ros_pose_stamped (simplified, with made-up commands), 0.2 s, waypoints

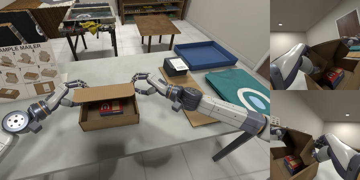R 522 -102 147, 34 76 -55, 63 25 74, 18, tips 16 41 119, 21 72 125, 4 75 124, -13 79 121, -27 80 109. L 529 109 146, 28 -79 -55, -61 30 -73, 44, tips 14 -18 124, 20 -75 125, 4 -78 125, -13 -75 121, -28 -77 110. Base. Head -12 46. Camera 129 -17 552, 68 -14 -72, -21 -98 0
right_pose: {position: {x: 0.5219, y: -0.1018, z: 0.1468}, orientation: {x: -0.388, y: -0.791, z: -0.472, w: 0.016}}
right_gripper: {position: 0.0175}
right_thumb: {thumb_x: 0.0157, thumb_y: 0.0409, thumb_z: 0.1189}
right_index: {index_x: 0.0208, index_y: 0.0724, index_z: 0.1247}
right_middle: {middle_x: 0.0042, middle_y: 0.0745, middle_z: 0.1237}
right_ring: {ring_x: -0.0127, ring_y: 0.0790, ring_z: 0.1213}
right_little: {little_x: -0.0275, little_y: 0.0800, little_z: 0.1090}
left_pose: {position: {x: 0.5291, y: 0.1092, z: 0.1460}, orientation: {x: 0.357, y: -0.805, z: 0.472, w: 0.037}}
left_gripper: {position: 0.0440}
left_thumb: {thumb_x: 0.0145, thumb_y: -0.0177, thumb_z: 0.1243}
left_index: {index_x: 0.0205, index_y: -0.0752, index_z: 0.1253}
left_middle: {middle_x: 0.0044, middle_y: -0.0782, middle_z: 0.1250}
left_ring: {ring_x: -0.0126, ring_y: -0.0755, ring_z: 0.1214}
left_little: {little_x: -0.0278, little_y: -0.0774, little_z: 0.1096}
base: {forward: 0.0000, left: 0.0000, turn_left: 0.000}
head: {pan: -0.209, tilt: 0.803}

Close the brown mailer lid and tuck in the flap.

right_pose: {position: {x: 0.5135, y: -0.1020, z: 0.1288}, orientation: {x: -0.396, y: -0.807, z: -0.437, w: 0.034}}
right_gripper: {position: 0.0424}
right_thumb: {thumb_x: 0.0151, thumb_y: 0.0123, thumb_z: 0.1241}
right_index: {index_x: 0.0208, index_y: 0.0770, index_z: 0.1252}
right_middle: {middle_x: 0.0039, middle_y: 0.0763, middle_z: 0.1251}
right_ring: {ring_x: -0.0127, ring_y: 0.0774, ring_z: 0.1213}
right_little: {little_x: -0.0274, little_y: 0.0793, little_z: 0.1090}
left_pose: {position: {x: 0.5209, y: 0.1105, z: 0.1281}, orientation: {x: 0.364, y: -0.821, z: 0.437, w: 0.053}}
left_gripper: {position: 0.0224}
left_thumb: {thumb_x: 0.0147, thumb_y: -0.0247, thumb_z: 0.1234}
left_index: {index_x: 0.0206, index_y: -0.0676, index_z: 0.1242}
left_middle: {middle_x: 0.0044, middle_y: -0.0724, middle_z: 0.1250}
left_ring: {ring_x: -0.0126, ring_y: -0.0697, ring_z: 0.1213}
left_little: {little_x: -0.0278, little_y: -0.0716, little_z: 0.1096}
base: {forward: 0.0000, left: 0.0001, turn_left: 0.000}
